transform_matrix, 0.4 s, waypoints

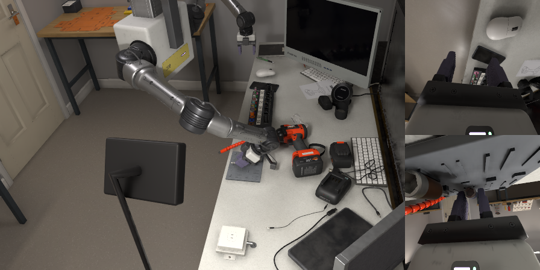R 464 -180 34, -64 -18 -74, 27 -96 0, 23. L 199 489 170, 0 0 -100, 95 32 0, 64. Base. Camera 993 -1182 1091, -45 64 -62, 86 49 -12
right matrix: 0.716 0.270 -0.644 0.464 0.204 -0.963 -0.178 -0.180 -0.668 -0.004 -0.744 0.034; gripper: 0.023
left matrix: -0.316 0.949 0.000 0.199 0.949 0.316 0.000 0.489 0.000 -0.001 -1.000 0.170; gripper: 0.064
base: 0.000 0.000 0.000

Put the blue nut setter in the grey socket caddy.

right matrix: 0.717 0.270 -0.643 0.464 0.203 -0.963 -0.178 -0.180 -0.667 -0.003 -0.745 0.033; gripper: 0.000
left matrix: -0.316 0.949 -0.001 0.199 0.949 0.316 0.000 0.489 0.000 -0.001 -1.000 0.170
